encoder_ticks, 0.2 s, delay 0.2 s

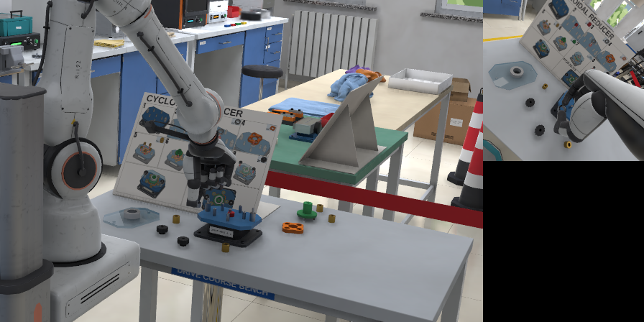R joints 26 -2 141 57 28 -101, 478 -89 936, -1 2 -100, 98 20 -1, 7, tips 25 45 155, 25 83 157, 9 64 89, -14 61 80, -31 59 73. Torso joints 536. Base. Camera -1169 -852 1565, 89 36 -27, 39 -92 7
2341,2026,3651,2701,2371,901,7,25,45,155,25,83,157,9,64,89,-14,61,80,-31,59,73,536,0,0,2048

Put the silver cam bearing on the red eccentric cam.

2298,2004,3638,2584,2231,1266,0,25,53,152,26,75,153,9,64,89,-14,61,79,-31,59,73,536,0,0,2048
